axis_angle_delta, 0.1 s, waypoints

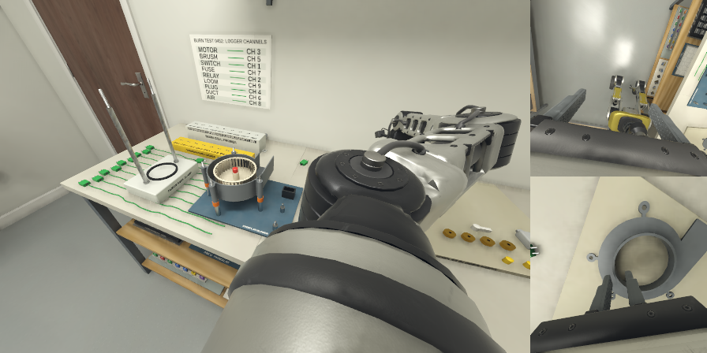R -93 -744 63, 0 1 -100, -67 -74 0, 24. L 299 164 442, 0 0 -100, 0 -100 0, 110. Base. Head -66 38. Camera 75 -79 488, 32 -72 -61, -91 -41 0

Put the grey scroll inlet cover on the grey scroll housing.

right position: 0.0 0.0 -0.3; rotation: -0.34 -0.15 -0.93 0.6
left position: -0.1 0.1 -0.1
base: 0.0 0.0 0.0
head: 0.8 -0.2
